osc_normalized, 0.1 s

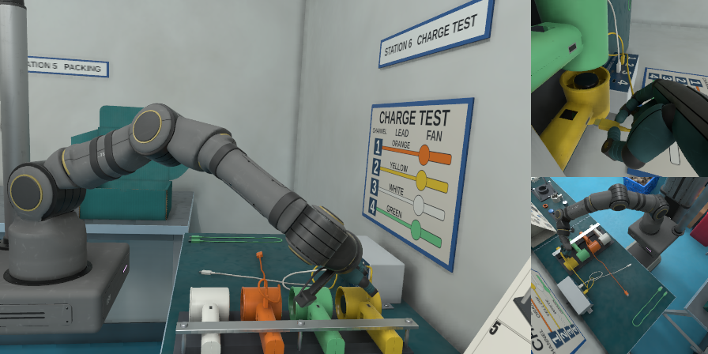R 629 -179 87, 74 5 -67, 5 99 12, 3, tips 15 28 90, 16 48 92, 5 38 52. Base. Camera 345 -799 356, 15 98 -14, 99 -14 5

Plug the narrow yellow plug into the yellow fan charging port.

[0.000, 0.000, 0.000, 0.000, 0.000, 0.000, 1.00, 0.000, 0.000, 0.000, 0.000, 0.000, 0.000, 0.000, 0.000, 0.000, 0.000, 0.000, 0.000]
